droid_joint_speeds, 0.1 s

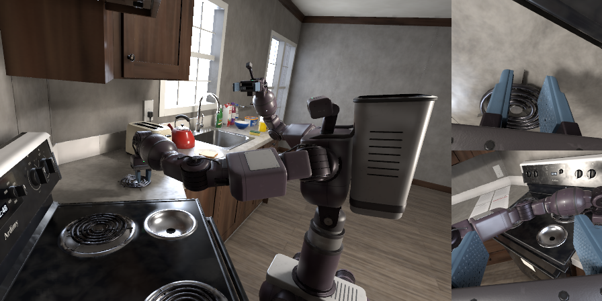R joints 74 49 -13 113 -65 55 -4, 524 -59 1406, 1 100 -7, 99 -2 -14, 94. L joints 76 48 -48 58 72 -95 -8, 776 323 989, 1 0 -100, 50 87 1, 30. Torso joints 217. Camera 15 1095 1475, 42 -86 -30, -88 -47 11

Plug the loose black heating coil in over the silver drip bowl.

[0.00, 0.00, 0.00, 0.00, 0.00, 0.00, 0.00, 0.00, -0.07, -0.04, -0.01, -0.04, -0.03, 0.09, -0.03, 0.68, 0.000]
